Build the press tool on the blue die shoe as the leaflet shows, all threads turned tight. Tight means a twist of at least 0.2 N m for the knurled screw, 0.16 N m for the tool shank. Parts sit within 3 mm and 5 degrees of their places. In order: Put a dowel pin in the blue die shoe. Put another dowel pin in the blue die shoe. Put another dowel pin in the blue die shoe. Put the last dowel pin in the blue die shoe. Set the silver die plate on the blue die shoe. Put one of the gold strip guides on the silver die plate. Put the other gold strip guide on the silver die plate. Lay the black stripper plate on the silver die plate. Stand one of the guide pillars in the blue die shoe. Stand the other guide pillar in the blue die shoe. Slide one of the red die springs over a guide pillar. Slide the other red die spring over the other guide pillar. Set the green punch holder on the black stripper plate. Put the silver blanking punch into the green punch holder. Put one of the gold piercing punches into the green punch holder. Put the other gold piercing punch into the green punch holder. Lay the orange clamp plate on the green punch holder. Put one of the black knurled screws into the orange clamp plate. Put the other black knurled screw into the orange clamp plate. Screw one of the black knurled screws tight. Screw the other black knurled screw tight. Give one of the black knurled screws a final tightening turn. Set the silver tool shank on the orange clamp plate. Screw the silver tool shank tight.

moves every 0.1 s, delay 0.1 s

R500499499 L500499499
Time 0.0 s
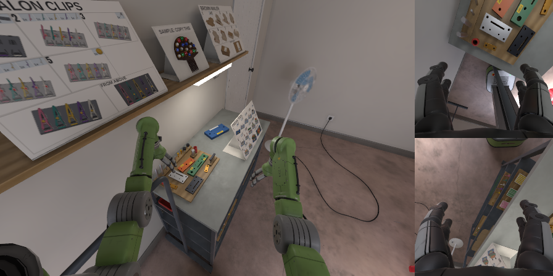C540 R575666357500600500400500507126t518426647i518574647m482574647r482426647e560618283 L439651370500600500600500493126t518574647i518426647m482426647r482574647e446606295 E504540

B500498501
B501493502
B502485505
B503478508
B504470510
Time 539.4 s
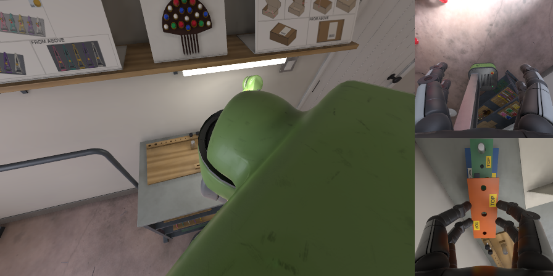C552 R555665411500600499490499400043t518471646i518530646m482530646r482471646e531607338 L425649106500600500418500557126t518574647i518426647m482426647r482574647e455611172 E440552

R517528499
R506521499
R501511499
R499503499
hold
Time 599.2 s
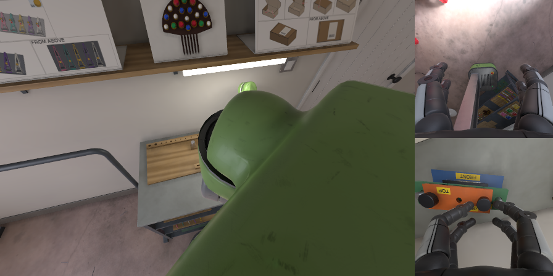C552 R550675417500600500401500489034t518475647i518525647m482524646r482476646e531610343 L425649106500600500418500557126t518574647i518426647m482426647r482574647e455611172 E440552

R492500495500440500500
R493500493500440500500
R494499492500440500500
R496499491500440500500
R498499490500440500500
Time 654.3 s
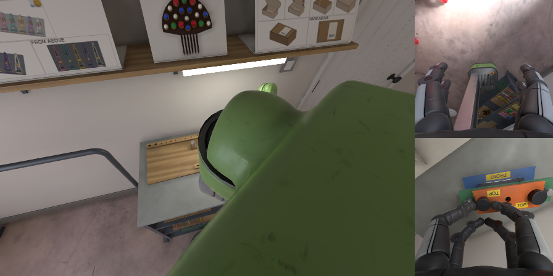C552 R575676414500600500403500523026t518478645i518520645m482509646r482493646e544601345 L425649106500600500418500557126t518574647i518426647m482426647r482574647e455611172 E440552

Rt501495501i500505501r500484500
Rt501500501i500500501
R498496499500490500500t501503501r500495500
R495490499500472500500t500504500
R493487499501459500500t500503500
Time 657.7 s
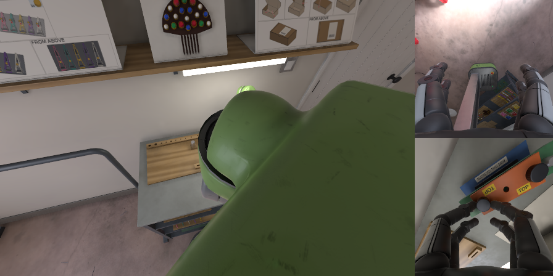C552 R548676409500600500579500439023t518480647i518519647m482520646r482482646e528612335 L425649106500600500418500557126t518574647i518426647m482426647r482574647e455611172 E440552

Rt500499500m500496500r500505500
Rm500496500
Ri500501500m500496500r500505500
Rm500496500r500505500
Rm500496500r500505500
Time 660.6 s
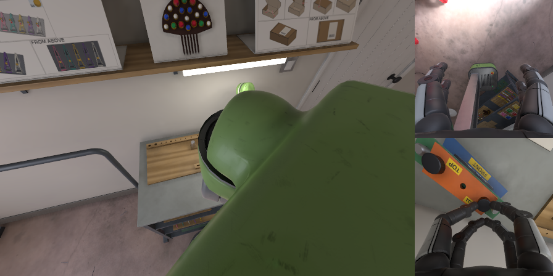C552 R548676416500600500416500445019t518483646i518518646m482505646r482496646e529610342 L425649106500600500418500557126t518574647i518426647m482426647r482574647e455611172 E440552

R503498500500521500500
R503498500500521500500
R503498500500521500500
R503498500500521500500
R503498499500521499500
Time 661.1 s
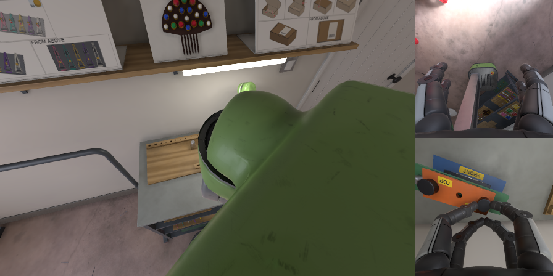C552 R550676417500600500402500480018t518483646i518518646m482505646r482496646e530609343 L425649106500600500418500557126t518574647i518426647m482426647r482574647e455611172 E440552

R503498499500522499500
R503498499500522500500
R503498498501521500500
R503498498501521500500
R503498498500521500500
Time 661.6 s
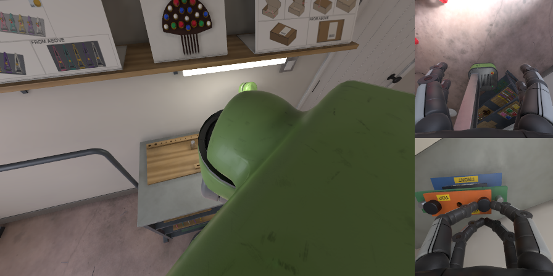C552 R551676417500600500402500519018t518483646i518518646m482505646r482496646e531610342 L425649106500600500418500557126t518574647i518426647m482426647r482574647e455611172 E440552

R503498498500520500500t501525488i499465480
R502498498500513500500
Ri499465480
R500498499i499465480
R500498499500501500500i498465480
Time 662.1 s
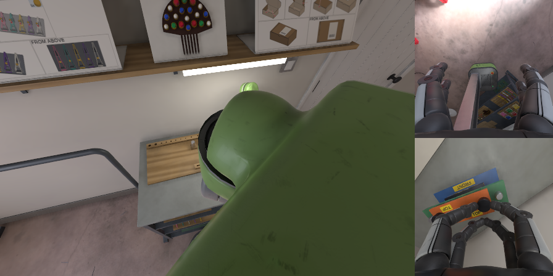C552 R552676416500600500410500544019t517483646i518518646m482505646r482496646e532610342 L425649106500600500418500557126t518574647i518426647m482426647r482574647e455611172 E440552

Ri498465480
Ri498465480
Ri498465480
Ri498465480
Ri498465480
Rt502525488i498465480
Ri497465480
Ri497465480
Ri497465480
Ri497465480
Ri497465480
Ri497465480
R501497498500505500500i497465480
R502497498500511500500i496464480
R502497498500512500500i496465480
R501498498500508500500i496464480
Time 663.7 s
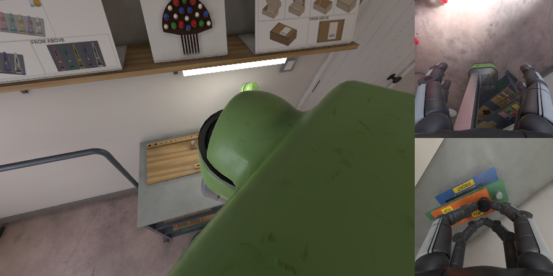C552 R553676416500600500414500551019t517483646i518518646m482505646r482496646e532610342 L425649106500600500418500557126t518574647i518426647m482426647r482574647e455611172 E440552

Ri496464480
Ri496464480
R501498499i496464480
Ri496464480
Ri496464480
Ri496464480
Ri496464480
Rt500513495i498480492m500480489r500520489
Rt500499500i500499500m500499500r500501500
Ri500501500m500501500r500499500
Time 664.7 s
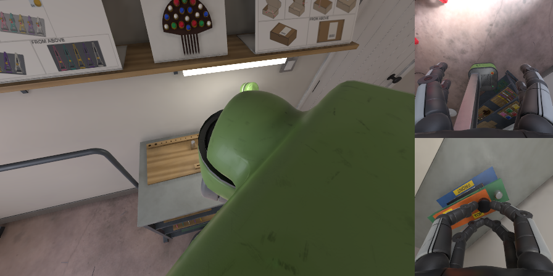C552 R553676416500600500417500555019t518483646i518518646m482506646r482496646e532610342 L425649106500600500418500557126t518574647i518426647m482426647r482574647e455611172 E440552

Rt500498500i500501500m500501500r500499500
Ri500501499m500501499r500499499
Rt500498499i500501499m500502499r500498499
Rt500492500i500508500m500512500r500488500
Rt500491500i500511500m500516500r500482500
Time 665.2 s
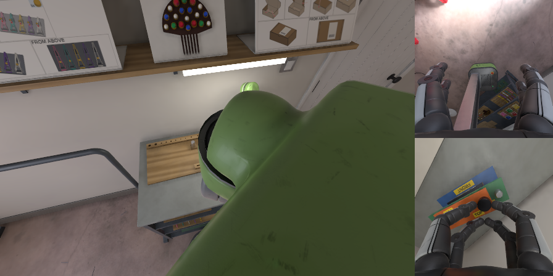C552 R553676416500600500417500555026t518480646i518522646m482509646r482493646e532610342 L425649106500600500418500557126t518574647i518426647m482426647r482574647e455611172 E440552

Rt500494500i500508500
Rt500499500i500502500m500509500
R500497499t500502500i500497500
R500492499i500495500
R500489499
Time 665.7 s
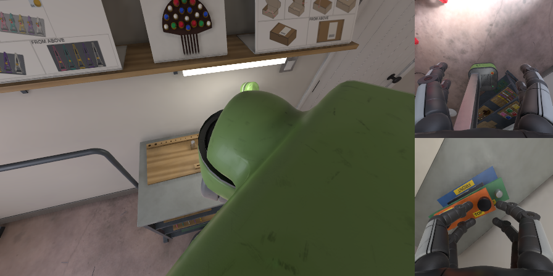C552 R553675416500600500417500555039t518474646i518528646m482525646r482475647e532610342 L425649106500600500418500557126t518574647i518426647m482426647r482574647e455611172 E440552

R499489499
R500491499
R500495498
Rt500500501
hold
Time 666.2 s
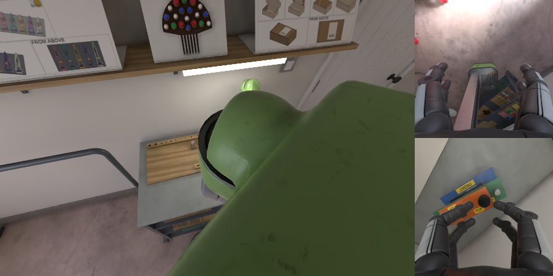C552 R553671416500600500417500555035t518475646i518525646m482525646r482475647e532610342 L425649106500600500418500557126t518574647i518426647m482426647r482574647e455611172 E440552

hold
Ri500500501
hold
R500500499
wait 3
R491495500501497500500
R480492500502493499500
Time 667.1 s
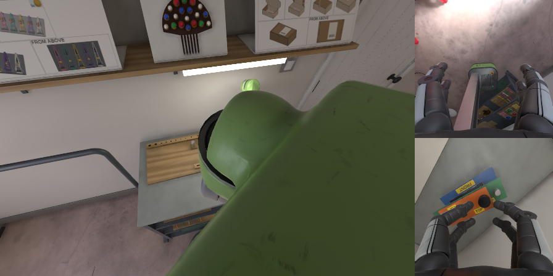C552 R553671416500600500417500555035t518475647i518525647m482525646r482475647e532610342 L425649106500600500418500557126t518574647i518426647m482426647r482574647e455611172 E440552

R465495501503489498500
R454501501504485497500
R448505500505483498500
R446508499506482498500
R447509495506482499500
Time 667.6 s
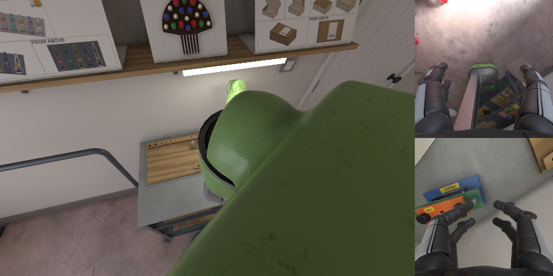C552 R534671417503600507407500536035t518475647i518525647m482525646r482475647e522617337 L425649106500600500418500557126t518574647i518426647m482426647r482574647e455611172 E440552

R447509491506482499500
R448508486506483499500
R449508482505483500500
R451508477505483501500
R453508475506484501500
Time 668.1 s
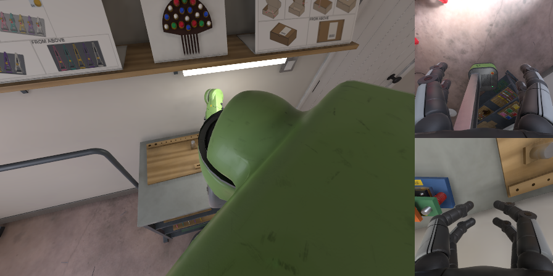C552 R506676412501598518400501504035t518475647i518525647m482525646r482475647e510627325 L425649106500600500418500557126t518574647i518426647m482426647r482574647e456611172 E440552

R454509473505485501500
R456509473505485501500
R461511476504486502500
R469512480503489502500
R481510488502493501500
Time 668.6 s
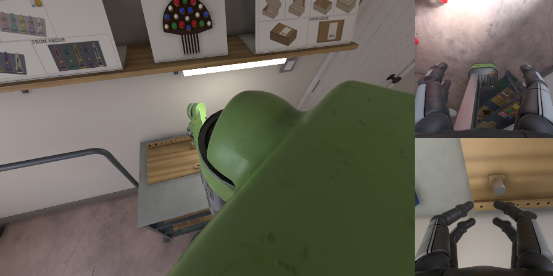C551 R481681399494596527403501476035t518475647i518525647m482525646r482475647e505635310 L425649106500600500418500557126t518574647i518426647m482426647r482574647e456611172 E440552

R491507494
R497505497500499501500
R500503499
hold
hold
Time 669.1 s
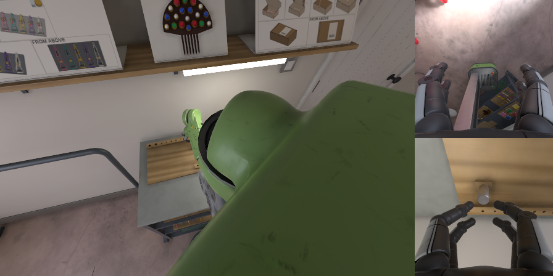C551 R475684396491596528405500469035t518475647i518525647m482525646r482475647e504637306 L425649106500600500418500557126t518574647i518426647m482426647r482574647e456611172 E440552

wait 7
R502500500
hold
hold
hold
R500506500
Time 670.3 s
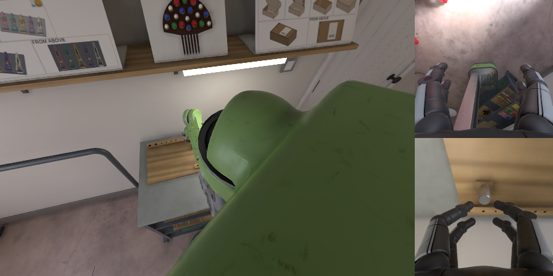C551 R476685396491596528405500469035t518475647i518525647m482525646r482475647e504637306 L425649106500600500418500557126t518574647i518426647m482426647r482574647e456611172 E440552

R500512500
R500515499
R501513499
R501508499
R501502500
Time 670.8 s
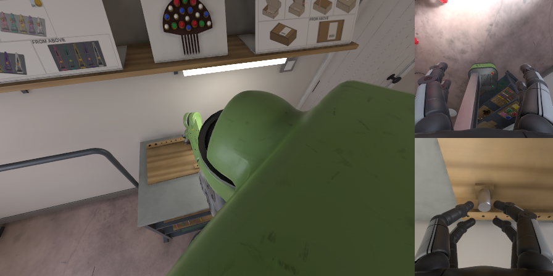C551 R476690396491596528405500469035t518475647i518525647m482525646r482475647e505638306 L425649106500600500418500557126t518574647i518426647m482426647r482574647e456611172 E440552

hold
Rt500504500i500496500m500498500r500503500
Rt500509500i500491500m500492500r500508500
Rt500513500i500487500m500488500r500512500
Rt500511500i500488500m500488500r500512500
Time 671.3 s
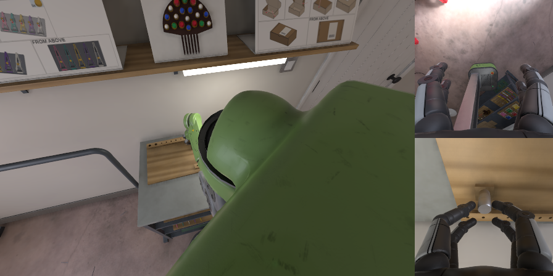C551 R476691396491596528405500469025t518480647i518521647m482521647r482479647e505638305 L425649106500600500418500557126t518574647i518426647m482426647r482574647e456611172 E440552

Rt500501499i500500499m500495500r500505500
Rm500495500r500505500
Rt500510496i500486495m500493497r500507497
Rt500517495i500477492m500485493r500515493
Rt500521492i500470488m500480489r500520489
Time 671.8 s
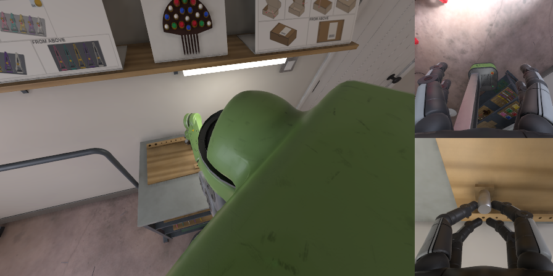C551 R476691396491596528405500469020t518483647i518520647m482509645r482491646e505638305 L425649106500600500418500557126t518574647i518426647m482426647r482574647e456611172 E440552

R501498499m500485492r500515492
R500496499
R500491500
R501488500
R501487500
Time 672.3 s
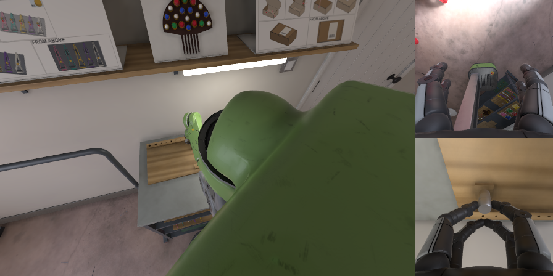C552 R476689396491596528405500469019t518484647i518519648m482506643r482495643e505638305 L425649106500600500418500557126t518574647i518426647m482426647r482574647e456611172 E440552

R501487499
R501491499
hold
hold
R508492499500501500500
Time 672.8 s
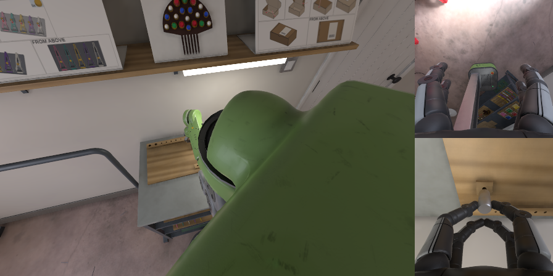C551 R476685396491596528405500469019t518484647i518519648m482506643r482495643e504637306 L425649106500600500418500557126t518574647i518426647m482426647r482574647e456611172 E440552

R518484499500502500500
R533479498500504500500
R545478497500506500500
R552480496500507500500
R555481497500507500500
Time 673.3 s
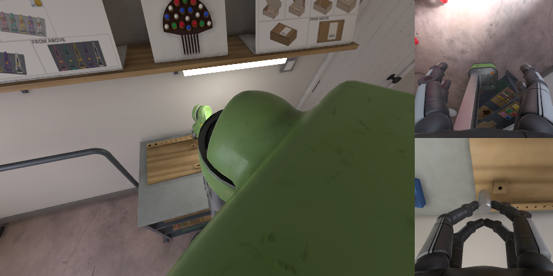C552 R491676395493595529403500476019t518484647i518519648m482506643r482495643e508637304 L425649106500600500418500557126t518574647i518426647m482426647r482574647e456611172 E440552

R555482499499507499500
R555482502499507499500
R554482505499508499500
R554482509500508499500
R553482513500507499500
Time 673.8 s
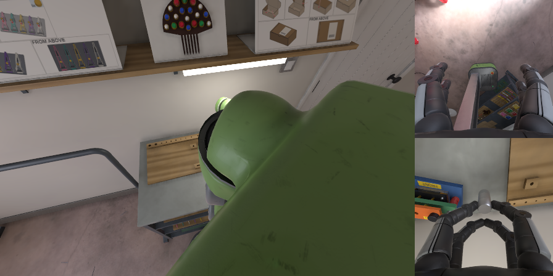C551 R520667396497596529401500489019t518484647i518519648m482506643r482495643e515635306 L425649106500600500418500557126t518574647i518426647m482426647r482574647e456611172 E440552

R552481516500507500500
R550481520500508500500
R550483522500508499500
R549487524500507499500
R548492524500507499500
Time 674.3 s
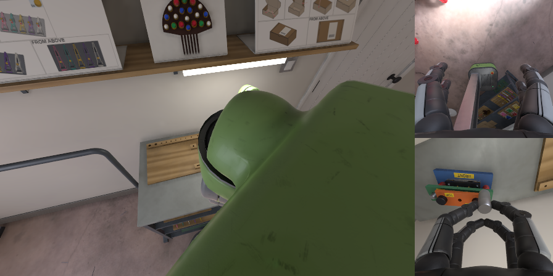C552 R547658407500596529400500503019t518484647i518519648m482506643r482495643e525628318 L425649106500600500418500557126t518574647i518426647m482426647r482574647e455611172 E440552

R541504521500507499500
R530515515500505500500
R517516508501503500500
R506511502
R500506499501500499500
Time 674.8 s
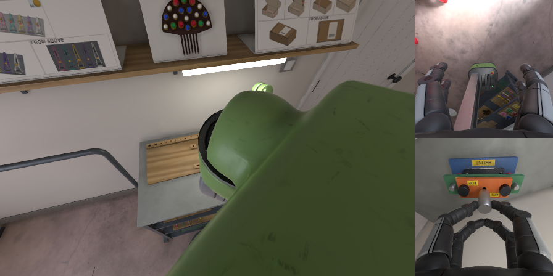C552 R564663415503596528401499511019t518484647i518519648m482506643r482495643e534621328 L425649106500600500418500557126t518574647i518426647m482426647r482574647e455611172 E440552

R498502499
R498500499
hold
hold
hold
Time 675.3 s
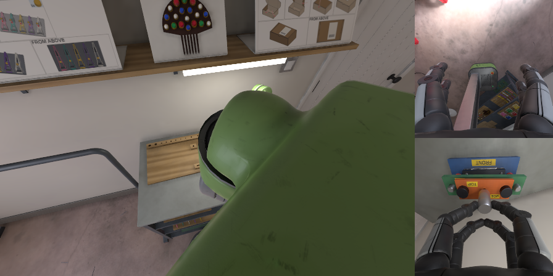C552 R564664415503596529401500511019t518484647i518519648m482506643r482495643e534622328 L425649106500600500418500557126t518574647i518426647m482426647r482574647e455611172 E440552

hold
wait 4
R499498498
hold
hold
hold
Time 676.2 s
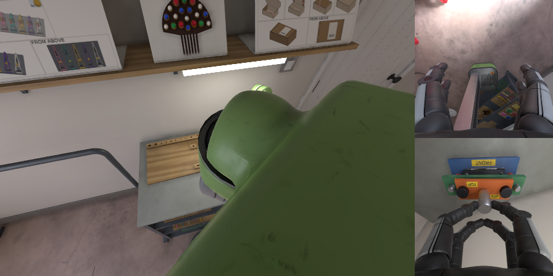C552 R563664415503596529401500511019t518484647i518519648m482506643r482495643e533622327 L425649106500600500418500557126t518574647i518426647m482426647r482574647e455611172 E440552

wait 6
R500500499
R500501499
R500502499
R500502499
R500502499
R500502499
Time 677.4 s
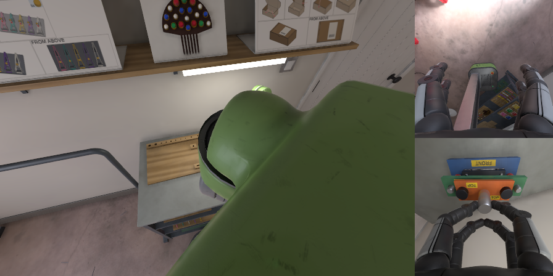C552 R563666415503596529401500511019t518484647i518519648m482506643r482495643e533622327 L425649106500600500418500557126t518574647i518426647m482426647r482574647e455611172 E440552

R499501499
R499500499
R500499499
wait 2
R500500499t500516493i500476490m500489494r500512494
Rt500507498i500489497m500495498r500505498
Rt500499500i500501500m500501500r500499500
Rt500499500
Rt500498500i500501500m500502500r500498500
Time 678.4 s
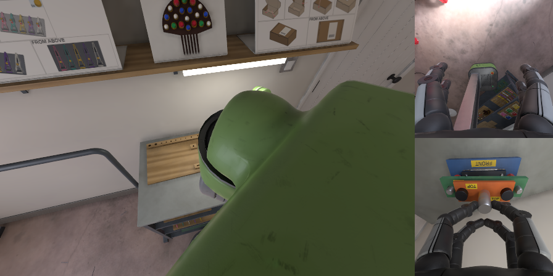C551 R563667415503596529401500511022t518483648i518520648m482507644r482493644e533623327 L425649106500600500418500557126t518574647i518426647m482426647r482574647e455611172 E440552

Rt500498500i500502500m500502500r500498500
Rt500496499i500504499m500505500r500495500
Rt500492499i500508499m500513502r500486502
Rt500494499i500505499m500514502r500486502
Ri500501499m500512502r500488502
hold
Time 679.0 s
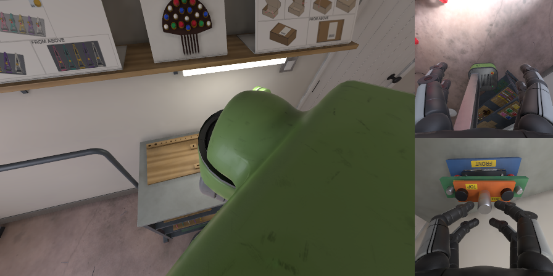C552 R563667415503596529401500511036t518475647i518527647m482519645r482481645e533623327 L425649106500600500418500557126t518574647i518426647m482426647r482574647e455611172 E440552

Rm500504501r500496501
hold
hold
R497500499499478500500t500501500i500499500
R495501499497456500500
R494501499496448499500
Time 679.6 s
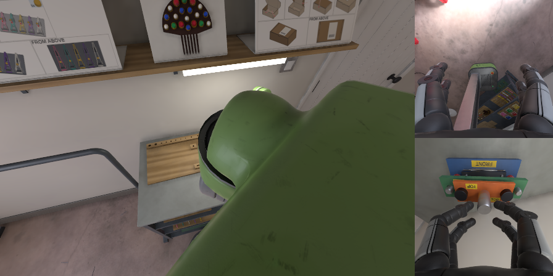C552 R563667415502596529400500507035t518475647i518526646m482525646r482476646e534622327 L425649106500600500418500557126t518574647i518426647m482426647r482574647e455611172 E440552

R494502498495447497500
R494503497494446495500
R494504496493447493500
R494504494495447491500
R494504493497447491500
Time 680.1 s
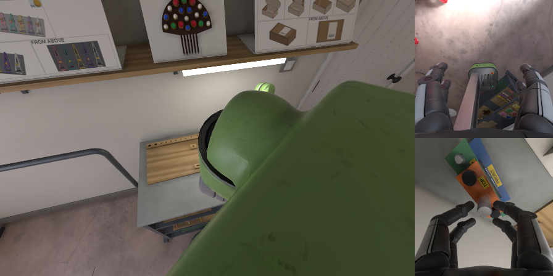C552 R559669414486599509445500416033t518476647i518525646m482525646r482475646e538611337 L425649106500600500418500557126t518574647i518426647m482426647r482574647e455611172 E440552

R497503492499446491500
R499502491500446492500
R500502491501447494500
R502501491501447497500
R505501492501447498500
